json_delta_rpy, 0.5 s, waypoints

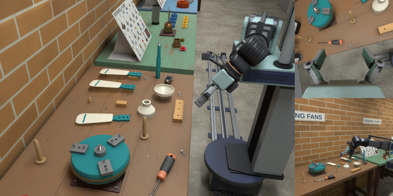R 365 657 1105, 60 8 -80, -24 -93 -28, 96. Base. Camera 437 1435 1601, 11 -83 -54, -99 -15 2

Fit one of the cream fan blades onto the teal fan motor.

{"arm": {"position": {"x": 133.5, "y": -161.7, "z": -0.5}, "rotation": {"roll": -6.8, "pitch": -3.1, "yaw": 5.0}}}
